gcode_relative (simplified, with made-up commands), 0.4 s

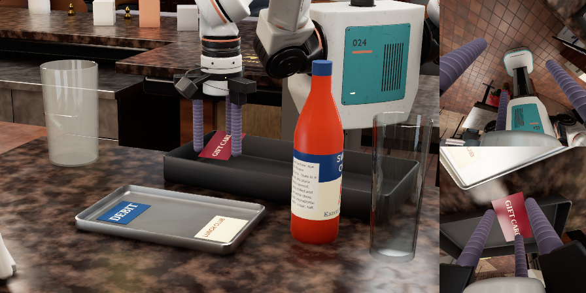R 529 -592 91, -1 2 -100, -28 -96 -2, 63. L 593 -22 230, 0 0 -100, 0 -100 0, 116. Camera 1628 -1070 454, -88 38 -29, 39 92 1

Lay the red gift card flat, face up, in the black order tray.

T1 G91 G1 X-50.2 Y69.8 Z-20.9 A-0.4 B-0.6 C-0.4 S55.6
T2 G91 G1 X-0.1 Y0.7 Z0.1
